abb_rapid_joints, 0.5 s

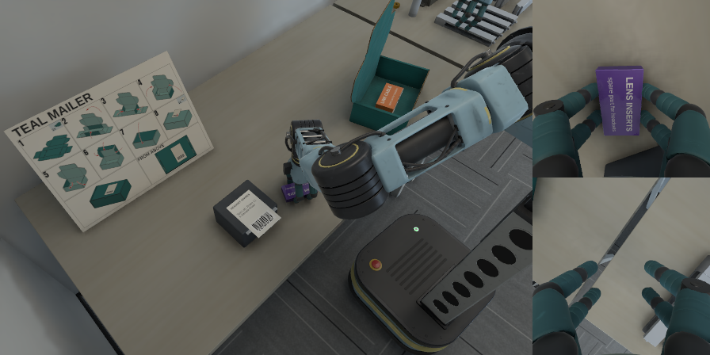R joints 12 58 -5 79 74 -83 39, 466 -470 874, 17 26 -95, 69 -72 -7, 52, tips 19 -34 131, 19 34 131, -19 34 131, -19 -34 131. L joints 31 77 -72 107 64 -57 12, 343 370 765, 0 0 -100, -91 40 0, 41, tips 19 27 130, 19 -30 131, -19 -29 131, -19 29 131. Torso joints 745. Base. Camera -49 789 1619, 46 -36 -81, -62 -78 -1
T_ROB_R: MoveAbsJ [11.6,57.8,-5.3,78.6,73.7,-83.0,39.5], vmax, fine, tool0;
T_ROB_R: g_MoveTo 51.7;
T_ROB_R: Set_thumb [18.7,-34.0,131.0];
T_ROB_R: Set_index [18.6,34.0,131.0];
T_ROB_R: Set_middle [-18.6,33.9,130.8];
T_ROB_R: Set_ring [-18.6,-33.9,130.8];
T_ROB_L: MoveAbsJ [31.3,76.5,-71.7,106.9,63.7,-57.2,12.2], vmax, fine, tool0;
T_ROB_L: g_MoveTo 41.2;
T_ROB_L: Set_thumb [18.8,27.4,130.2];
T_ROB_L: Set_index [18.6,-30.0,130.9];
T_ROB_L: Set_middle [-18.6,-28.8,130.9];
T_ROB_L: Set_ring [-18.6,28.7,130.7];
Set_torso [745.1];
Set_base [0.0,0.0,0.0];

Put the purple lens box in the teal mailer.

T_ROB_R: MoveAbsJ [11.7,57.8,-5.3,78.5,73.7,-83.0,39.5], vmax, fine, tool0;
T_ROB_R: g_MoveTo 52.3;
T_ROB_R: Set_index [18.6,34.3,131.0];
T_ROB_R: Set_middle [-18.6,34.0,130.9];
T_ROB_R: Set_ring [-18.6,-34.0,130.8];
T_ROB_L: MoveAbsJ [37.1,86.2,-64.5,125.8,70.8,-69.7,21.4], vmax, fine, tool0;
T_ROB_L: g_MoveTo 26.5;
T_ROB_L: Set_thumb [18.8,11.7,125.5];
T_ROB_L: Set_index [18.6,-3.0,122.3];
T_ROB_L: Set_middle [-18.6,-2.8,122.3];
T_ROB_L: Set_ring [-18.6,3.1,122.4];
Set_base [0.0,0.1,0.0];
